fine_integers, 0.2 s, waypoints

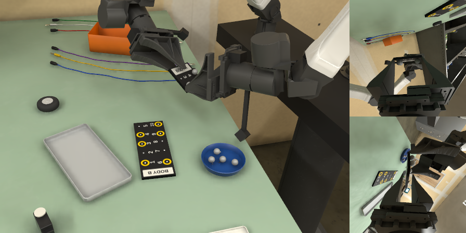R 461 -69 116, -9 91 -40, -34 34 87, 23. L 434 -15 95, 49 -85 -19, 87 46 17, 69. Camera 776 644 563, -32 -73 -60, -93 38 3
46081,-6886,11602,-5183,24770,16557,2281,43448,-1542,9465,10368,14764,-6335,6901

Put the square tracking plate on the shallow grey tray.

46028,-6792,11831,-5140,24655,16702,3031,43451,-1533,9464,10367,14765,-6330,6442
